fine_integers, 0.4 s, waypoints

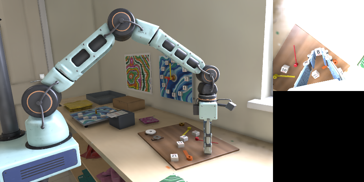R 546 -261 40, 0 -1 -100, -76 -65 0, 25. Base. Camera -50 -698 404, 54 82 -18, 83 -55 -7
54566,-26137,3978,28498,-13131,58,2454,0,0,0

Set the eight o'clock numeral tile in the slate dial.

54339,-24894,10188,28496,-13136,56,0,-5,19,0
